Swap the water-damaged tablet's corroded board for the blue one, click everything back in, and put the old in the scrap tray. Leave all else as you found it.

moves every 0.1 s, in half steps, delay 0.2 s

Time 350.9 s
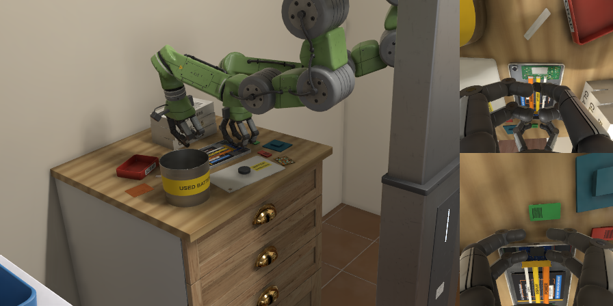C525 R494686665503600502563500422027t518479630i518521631m482522631r482479631e568623643 L456670632511599508437500577000t500500647i518489608m482489608r482511608e511617581

R503492500502498499500
hold
hold
R502500499t500503500i500497500m500498500r500502500
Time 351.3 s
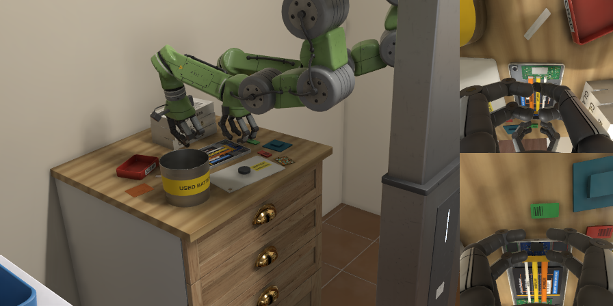C525 R494684665504600504564500423027t518479630i518521631m482522631r482479631e567622643 L456670632511599508437500577000t500500647i518489608m482489608r482511608e511617581

R502502499t500505500i500495500m500492500r500508500
R503504498t500505500i500495500m500490500r500510500
R504504499499500498500t500504500i500495500m500495500r500505500
Ri500495500m500495500r500505500
R503502500t500502500i500495500
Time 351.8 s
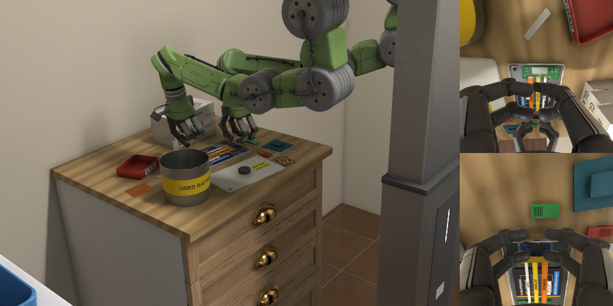C525 R494685665504600504564500423018t518483630i518517631m482515631r482486631e567622643 L456670632511599508437500577000t500500647i518489608m482489608r482511608e511617581

R503504500t500503500
R503504500500502500500t500504500r500501500
Rt500505497i500491495m500491495r500509495
R504502499t500501500i500499500m500499500r500500499
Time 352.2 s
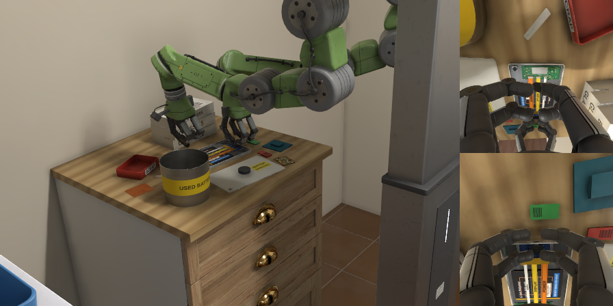C525 R494686665505600503564499423009t518487631i518512631m482511631r482489631e567622643 L456670632511599508437500577000t500500647i518489608m482489608r482511608e511617581

R504506499t500500501m500501500r500499500
R503508500m500504502r500496502
R502508499
R502508499i500501500
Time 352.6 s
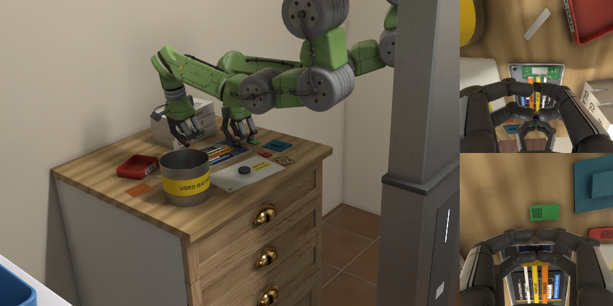C525 R495687665505600503564499423005t518489631i518510630m482509630r482490629e567622643 L456670632511599508437500577000t500500647i518489608m482489608r482511608e511617581

R502510499
R503512500r500499501
R504514499
R504516499m500500502r500499502
